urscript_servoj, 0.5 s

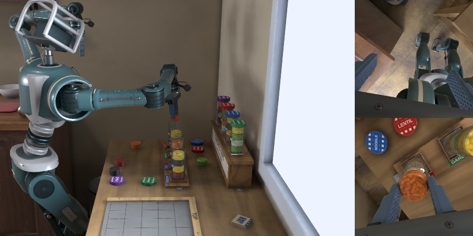R joints 93 34 -84 85 -95 98 -82, 538 -184 165, 9 -8 -99, -75 -67 -1, 42. L joints 13 135 32 115 -28 103 -139, 241 258 414, 0 0 -100, 0 -100 0, 110. Torso joints 398. Base. Camera -446 -1796 761, 50 81 -31, 85 -52 2
servoj([1.6251, 0.5931, -1.4664, 1.4816, -1.6625, 1.7170, -1.4248]) # right
rq_move(157) # right
servoj([0.2260, 2.3624, 0.5641, 1.9985, -0.4901, 1.7898, -2.4302]) # left
rq_move(0) # left
set_torso([0.398])
set_base([0.000, 0.000, 0.0000])

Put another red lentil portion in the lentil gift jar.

servoj([1.6098, 0.5966, -1.4724, 1.4880, -1.6730, 1.7011, -1.4217]) # right
rq_move(124) # right
